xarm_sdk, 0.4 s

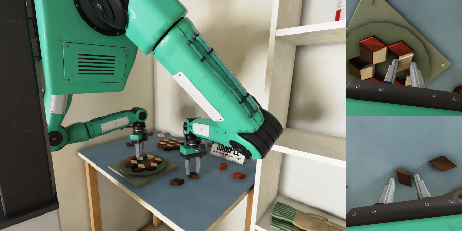R 455 -51 34, 0 0 -100, -97 23 0, 42. L 338 225 51, 0 0 -100, 79 61 0, 28. Camera -94 -607 452, 60 77 -21, 79 -62 0
right.set_servo_cartesian([454.8, -50.6, 33.9, -179.9, 0.1, -103.0])
right.set_gripper_position(323)
left.set_servo_cartesian([337.9, 225.3, 51.2, -179.9, -0.3, 127.5])
left.set_gripper_position(215)

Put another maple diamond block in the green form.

right.set_servo_cartesian([454.5, -50.7, 27.9, -179.9, 0.2, -103.0])
left.set_servo_cartesian([337.9, 227.6, 40.4, -179.9, -0.2, 127.4])
left.set_gripper_position(5)
